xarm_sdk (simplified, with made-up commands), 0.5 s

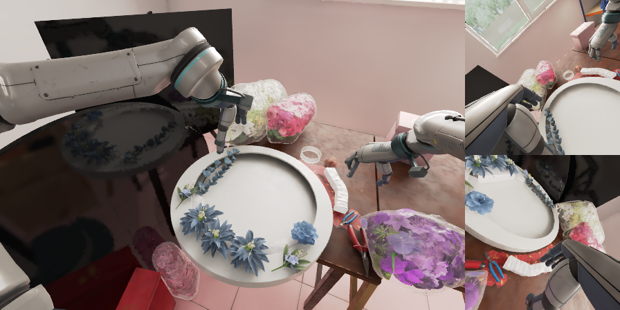R 670 -188 130, 9 -19 -98, 32 94 -16, 64, tips 15 8 122, 21 87 123, 4 87 123, -12 88 120, -28 88 105. L 519 169 309, 0 0 -100, -99 11 0, 93, tips 15 10 122, 21 -103 119, 4 -105 123, -13 -106 119, -28 -102 98. Camera 128 28 630, 69 25 -68, 34 -94 0
right.set_servo_cartesian([669.8, -188.0, 130.5, -170.9, 8.2, 162.6])
right.set_gripper_position(581)
right.move_thumb(15.0, 8.2, 122.2)
right.move_index(21.2, 86.7, 123.1)
right.move_middle(4.0, 87.1, 123.0)
right.move_ring(-12.4, 87.8, 119.7)
right.move_little(-27.6, 88.1, 104.6)
left.set_servo_cartesian([519.3, 168.9, 309.3, -180.0, 0.0, -96.0])
left.set_gripper_position(850)
left.move_thumb(15.0, 9.9, 122.0)
left.move_index(21.3, -103.4, 119.0)
left.move_middle(4.0, -104.9, 122.9)
left.move_ring(-12.6, -105.6, 119.4)
left.move_little(-28.3, -101.5, 98.4)

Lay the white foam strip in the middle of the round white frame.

right.set_servo_cartesian([688.2, -159.9, 64.8, -174.0, 12.3, 184.6])
right.set_gripper_position(586)
right.move_thumb(15.1, 7.8, 122.2)
right.move_index(21.2, 86.9, 123.3)
right.move_middle(4.1, 87.5, 123.0)
right.move_ring(-12.5, 87.6, 119.7)
right.move_little(-27.6, 88.2, 105.0)
left.set_servo_cartesian([519.4, 169.0, 309.5, -180.0, 0.0, -96.0])
